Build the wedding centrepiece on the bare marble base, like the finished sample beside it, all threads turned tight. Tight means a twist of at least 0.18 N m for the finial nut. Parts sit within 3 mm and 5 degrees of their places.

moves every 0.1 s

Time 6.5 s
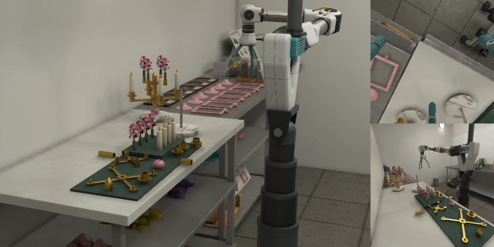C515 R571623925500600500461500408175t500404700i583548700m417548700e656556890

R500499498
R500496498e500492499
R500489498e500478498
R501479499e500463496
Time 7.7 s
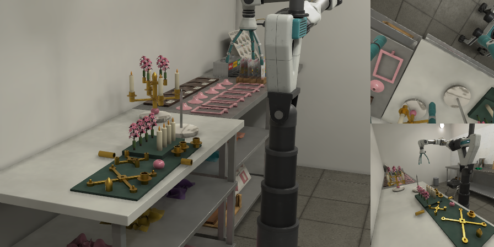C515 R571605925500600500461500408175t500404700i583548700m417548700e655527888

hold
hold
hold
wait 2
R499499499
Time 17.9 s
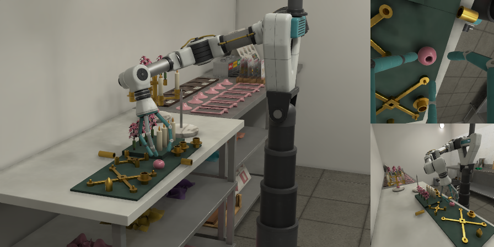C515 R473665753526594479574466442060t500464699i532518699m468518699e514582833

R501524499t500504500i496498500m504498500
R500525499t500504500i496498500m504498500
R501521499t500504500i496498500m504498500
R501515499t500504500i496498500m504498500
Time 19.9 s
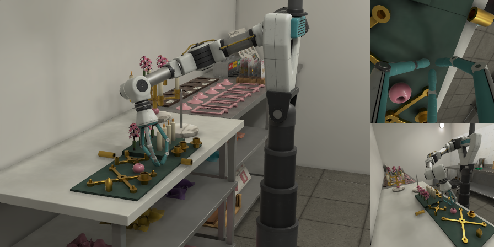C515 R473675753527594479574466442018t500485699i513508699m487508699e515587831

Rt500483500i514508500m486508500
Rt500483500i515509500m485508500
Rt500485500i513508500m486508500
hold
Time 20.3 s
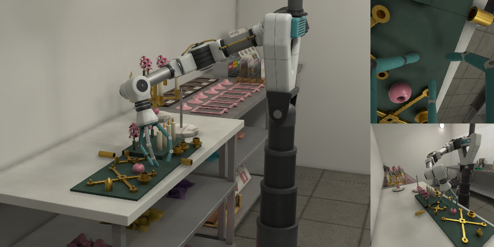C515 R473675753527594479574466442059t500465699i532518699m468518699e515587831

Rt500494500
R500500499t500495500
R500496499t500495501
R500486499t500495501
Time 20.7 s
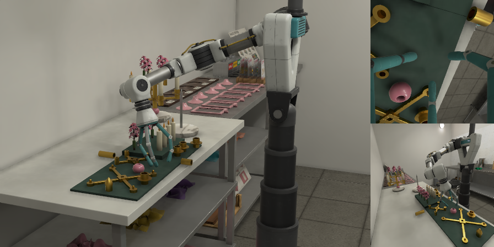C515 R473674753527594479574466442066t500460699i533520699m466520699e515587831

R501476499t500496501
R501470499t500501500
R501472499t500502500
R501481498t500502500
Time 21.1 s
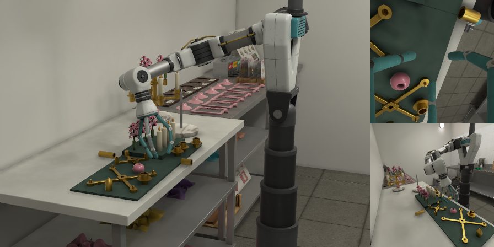C515 R473665753526594479574466442066t500460700i533520699m466520699e514583833

hold
Rt500501500
hold
hold
R497489497
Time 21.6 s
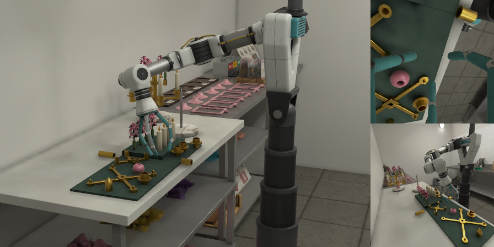C515 R473664753527594479574466442065t500461700i533520699m466520699e514582833

R493480494
R481478487
R470485480
R460496474
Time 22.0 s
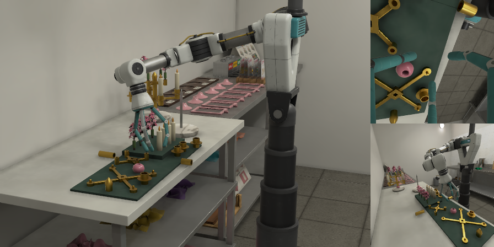C515 R468658750527594479574466442065t500461700i533520699m466520699e512579827

R458507473
R468515478
R480518486
R491514494
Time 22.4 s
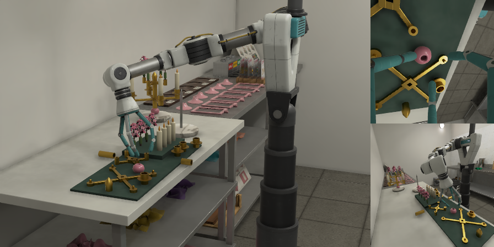C515 R457661743528594479574465442065t500461700i533520699m466520699e510578806

hold
hold
hold
hold
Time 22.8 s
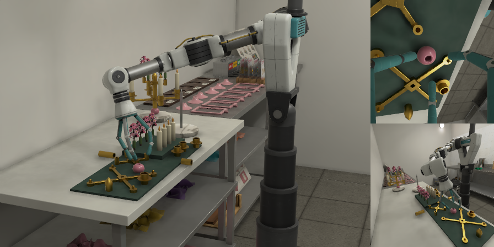C515 R455664742527594479574466442065t500461700i533520699m466520699e511579804

hold
R501499499
R501504499t500505500i496498501m504498501
R502512499
R503519500t500505500i496497500m504498500
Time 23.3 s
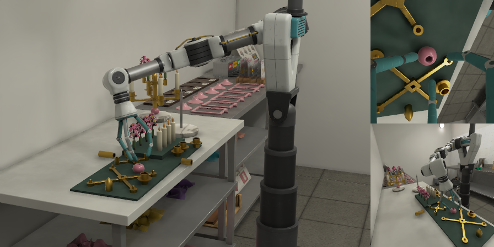C515 R455665742527594479574466442060t500464700i531519700m468519700e511579803

R503518501t500505500i495497500m505497500
R502512501t500505500i495497500m505497500
Rt500506500i495497500m505497500
Rt500506500i495497500m505497500
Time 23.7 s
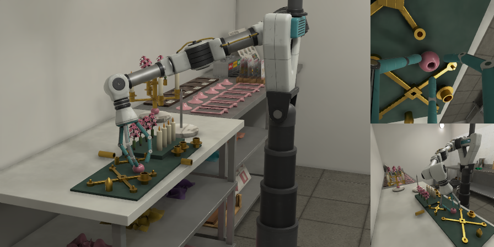C515 R455671742527594479574466442045t500472700i525514700m475515700e512582801

Rt500506500i495497500m505497500
Rt500506500i495497500m505497500
Rt500506500i495497500m505497500
Rt500506500i495497500m505497500
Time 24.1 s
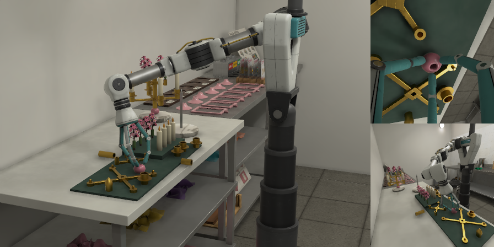C515 R455671742527594479574466442029t500480700i518511700m481511700e512582801

Rt500506500i495497500m505497500
R502498500t500506500i495497500m505497500
Rt500506500i495497500m501499500
Rt500502499i499499499m502499499
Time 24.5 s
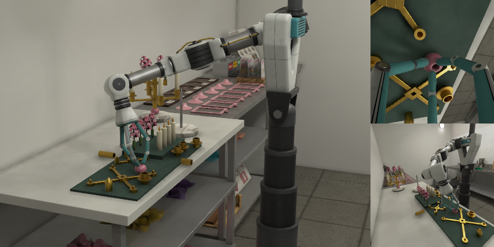C515 R455671743527594479574466442017t500487700i513507700m485509700e512582802

Rt500504498i494497497m507496497
Rt500506497i492495496m510494496
R502500500t500503499i495497498m506496498
Rt500502500i495497499m506497499
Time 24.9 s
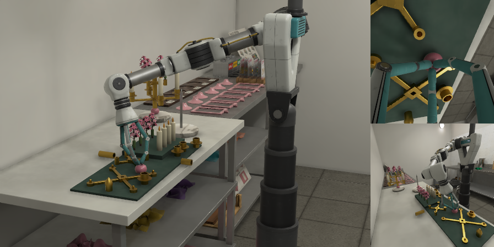C515 R456670742527594479574466442004t500492697i507504697m491505697e512582802

Rt500502500i496498500m505497499
R502499500t500503499i496498499
R503491499t500494500i504502500m498501500
R503483499500501500500t500479502i518510502m483510502
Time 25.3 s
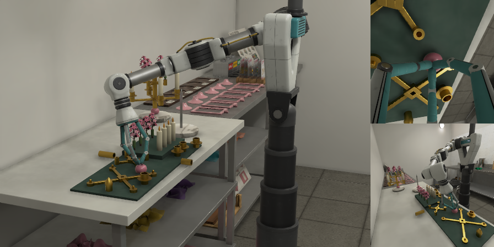C515 R456670742527594479574466442002t500492697i506503697m493504697e512581803

R504481498500508500500t500470502i527516502m474515502
R506485498500515500500t500477501i522513502m479512502
R507491498500520500500
R507494497500520500500
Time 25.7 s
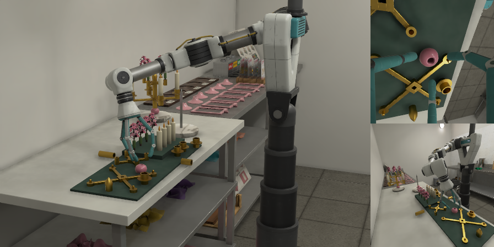C515 R457665742523594476566466433064t500461699i533519700m467519700e511580812

R506496498499514499500m499501500
hold
hold
R501499499500501500500
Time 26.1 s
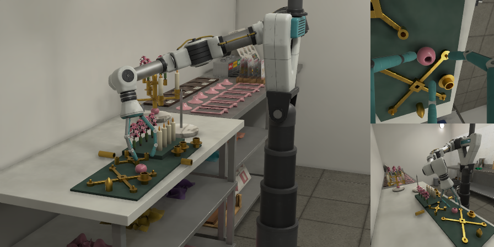C515 R458664741521594473557465425065t500461699i534520700m466519700e511581817

hold
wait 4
R500500499
hold
R500500498
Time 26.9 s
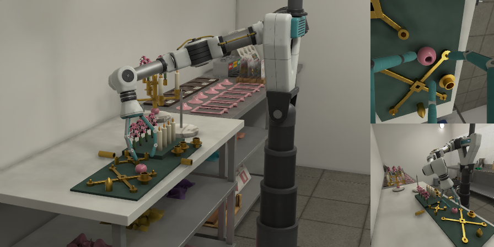C515 R458664741521594472556466425065t500461699i534520700m466519700e511581817

hold
hold
hold
R501508499t500503500i497498500m503498500
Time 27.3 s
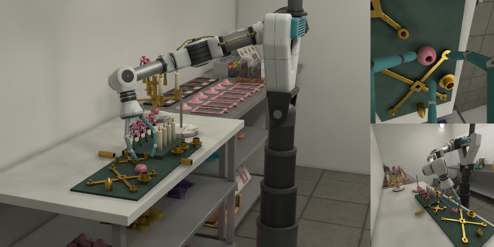C515 R457664741521594472556466425065t500461699i534520700m466519700e511581816

R501516499t500505500i495497500m505497500
R502523499t500505500
R501524499t500505500i495497500m505497500
R502520499t500505500i495497500m505497500
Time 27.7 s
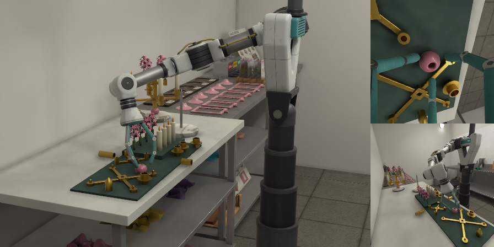C515 R458672741521594473556465425051t500468699i528516700m473516700e512584814

R501514499t500505500i495497500m505497500
R501508499t500505500i495497500m505497500
Rt500505500i495497500m505497500
Rt500505500i495497500m505497500
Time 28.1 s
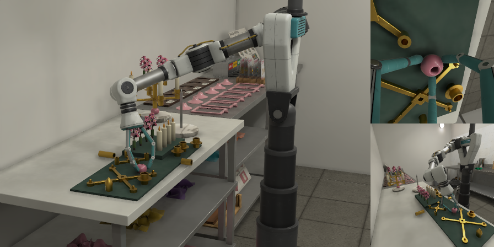C515 R458675741521594472556465425039t500474699i522513700m478513700e513586812

Rt500501500i499499499m502499499
Rt500504499i493496498m507496498
Rt500508498i488493496m512493496
R501492500t500511497i484492495m515491495
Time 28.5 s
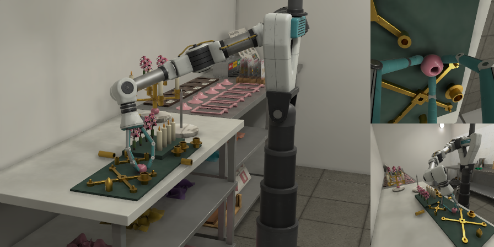C515 R458675741521594473556466425036t500475699i521512699m479512700e513586812

R501480501
R502463505m515492495
R504449512
R507443523
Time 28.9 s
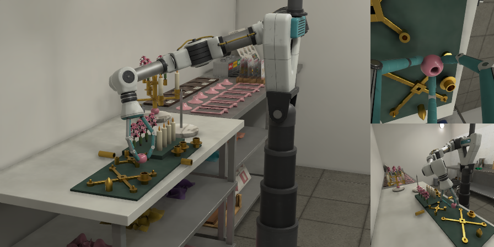C515 R458665742520594473556466425036t500475699i521512699m479512700e512582818

R511443535
R514450547
R516458555e513485559
R518467562
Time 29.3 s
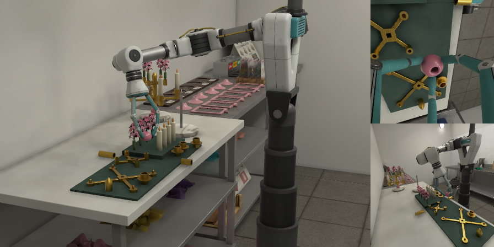C515 R462647759520594472557466425036t500475699i521512699m479512699e513574837

R519474565
R520479567
R519481567
R519482567
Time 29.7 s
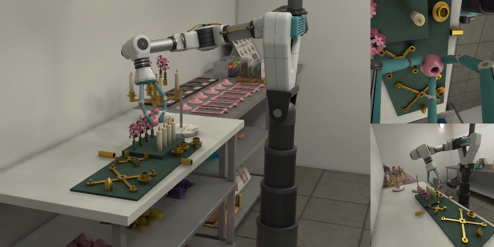C515 R468640782520594472557466425036t500475699i521512699m479512699e521571857

R519483567
R519483567
R519483567
R519483567
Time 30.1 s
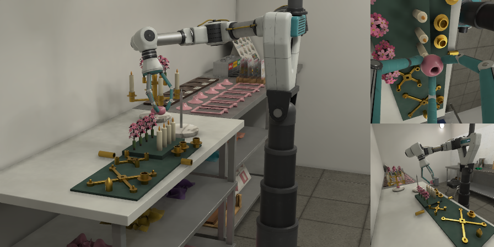C515 R474635805520594472556466425036t500475699i521512699m479512699e531568873

R519483567
R519483567
R519483567
R519483567
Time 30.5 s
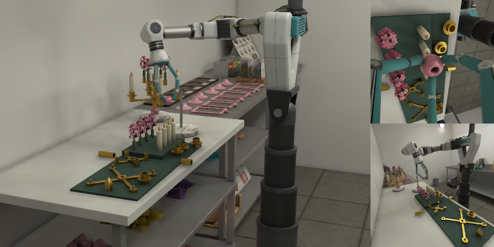C515 R480630828520594472556466425036t500475699i521512699m479512699e544565886

R520483567
R520483567
R519483567
R519483567
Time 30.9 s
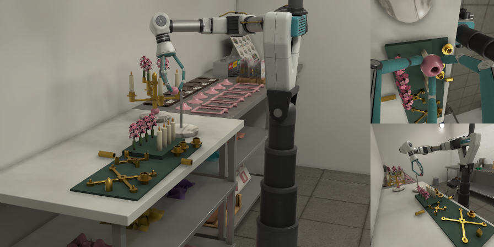C515 R486624851520594472556465425036t500475699i521512699m479512699e555561894

R519484567
R518486563
R517490557
R513497545
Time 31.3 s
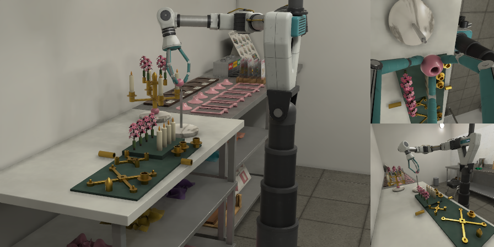C515 R491621872521594472556465425036t500475699i521512699m479512699e564558899

R509504530i486492496m516493495
R505507515
R503505506
hold
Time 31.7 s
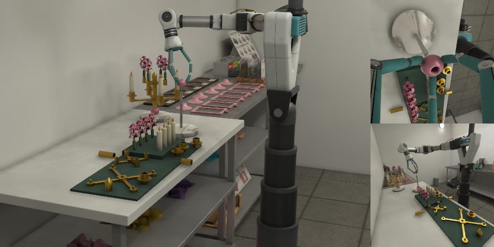C515 R493623879521594472556465425036t500476699i521512699m480513699e567558900

hold
hold
R500499498
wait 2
Ri484493495m514492495
R500498497
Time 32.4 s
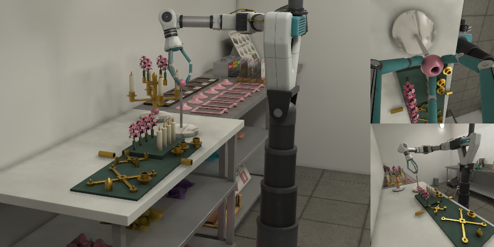C515 R493623879521594472556466425036t500476699i521512699m480512699e567558900

hold
hold
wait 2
R502502498
R502505498500500499500
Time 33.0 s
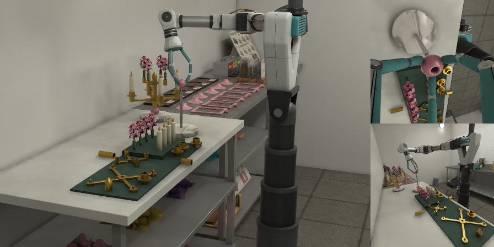C515 R493623878521594472556466425036t500476699i521512699m479512699e567558900

R502509498
R501510499
R500511499
R501511499
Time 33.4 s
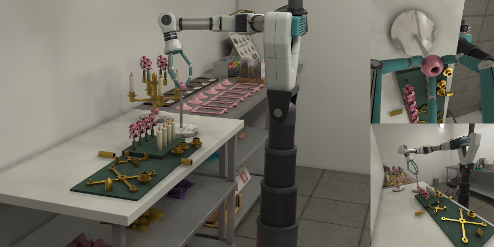C515 R493626878522594472556465425036t500476699i521512699m479512699e567560900

R501511498
R501512498
R500520498
R500531498
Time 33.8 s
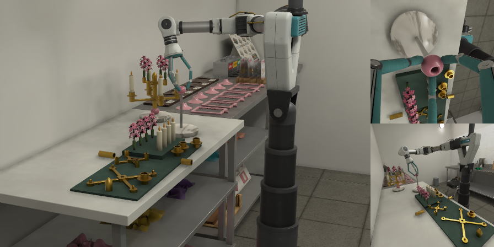C515 R493631878522594472556465425036t500476699i521512699m479512699e567562900

R501540498
R501544499
R501544499
R501544499
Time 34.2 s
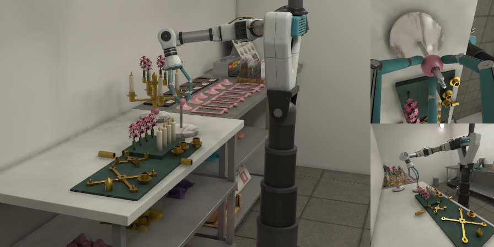C515 R493644878522594472556465425036t500476699i521512699m479512699e566568899

R501545498
R501545498
R501545498
R501543498
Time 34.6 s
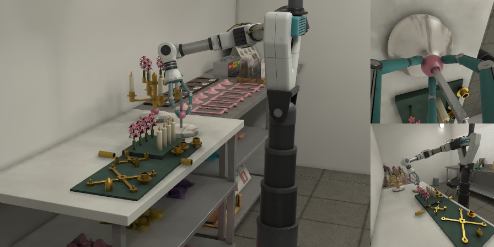C515 R493661878522593472556464425036t500476699i521512699m479512699e565574896

R501533499
R501522499
hold
hold
